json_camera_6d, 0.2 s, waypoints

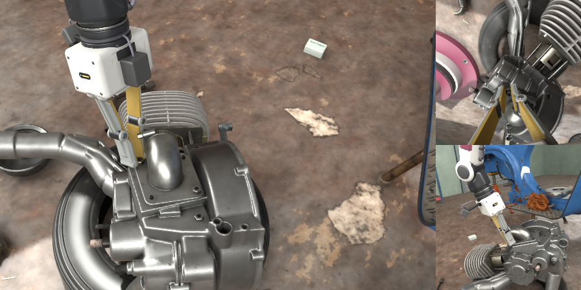R -127 9 672, 8 81 58, 51 -53 67, 13. Camera 871, 10 -60 -79
{"arm": {"position": [-0.127, 0.009, 0.672], "rotation": [-0.854, -0.242, 0.462, 0.514, -0.531, 0.673], "gripper": 0.013}}

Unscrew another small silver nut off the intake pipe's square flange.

{"arm": {"position": [-0.128, 0.010, 0.672], "rotation": [-0.913, -0.169, 0.370, 0.396, -0.579, 0.713], "gripper": 0.007}}
